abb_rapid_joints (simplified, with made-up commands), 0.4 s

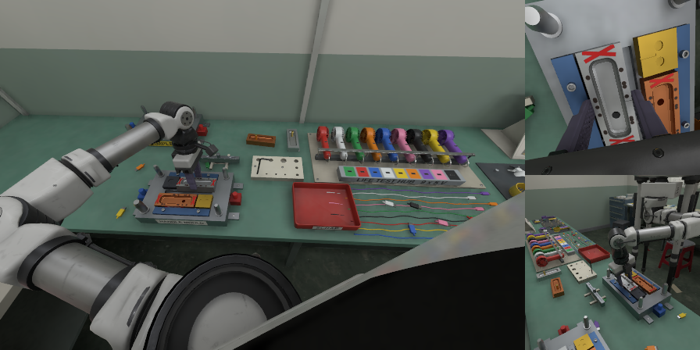R joints -56 96 94 108 79 96 63, 676 36 67, -20 9 -98, -89 41 22, 46. Torso joints 600. Base. Head -22 52. Camera 241 -28 584, 57 -23 -79, -38 -93 0
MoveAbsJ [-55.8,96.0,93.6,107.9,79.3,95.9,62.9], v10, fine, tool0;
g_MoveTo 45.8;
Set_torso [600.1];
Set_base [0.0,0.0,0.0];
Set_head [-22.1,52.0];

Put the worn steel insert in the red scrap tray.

MoveAbsJ [-56.2,96.9,93.3,108.4,77.9,96.8,62.8], v20, fine, tool0;
g_MoveTo 35.8;
